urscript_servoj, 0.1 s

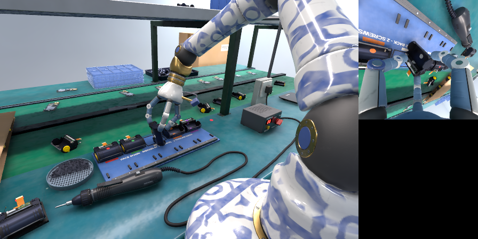R joints 48 49 44 93 -8 56 -93, 533 -39 88, -3 45 -89, 10 89 44, 60, tips 0 -34 145, 36 18 147, -36 18 146. Torso joints 479. Base. Camera 41 283 399, 69 -57 -44, -63 -78 3
servoj([0.8292, 0.8639, 0.7729, 1.6294, -0.1391, 0.9710, -1.6166])
rq_move(147)
set_thumb([0.000, -0.034, 0.145])
set_index([0.036, 0.018, 0.147])
set_middle([-0.036, 0.018, 0.146])
set_torso([0.479])
set_base([0.000, 0.000, 0.0000])

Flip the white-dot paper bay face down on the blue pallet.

servoj([0.9469, 0.9438, 0.8294, 1.6439, -0.0677, 0.9992, -1.7256])
rq_move(174)
set_index([0.027, 0.016, 0.145])
set_middle([-0.028, 0.016, 0.145])
set_base([0.000, 0.000, -0.0001])
